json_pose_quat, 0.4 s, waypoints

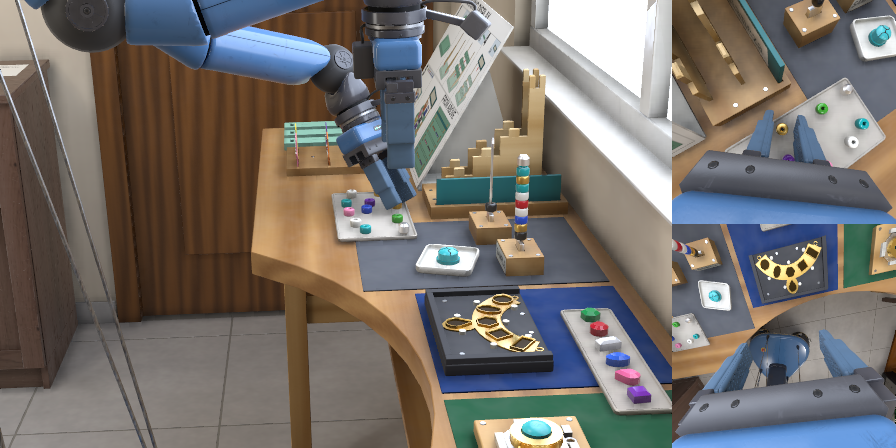R 566 -2 228, 1 1 -100, 28 -96 0, 94. L 482 399 26, 51 -22 -83, -38 -92 0, 30. Base. Camera 804 -1115 553, -25 90 -35, 97 26 -3
{"right": {"position": [0.566, -0.002, 0.228], "rotation": [0.003, -0.990, -0.141, -0.008], "gripper": 0.094}, "left": {"position": [0.482, 0.399, 0.026], "rotation": [0.059, 0.939, -0.187, 0.283], "gripper": 0.030}, "base": [0.000, 0.000, 0.000]}

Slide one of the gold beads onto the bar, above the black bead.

{"left": {"gripper": 0.000}}
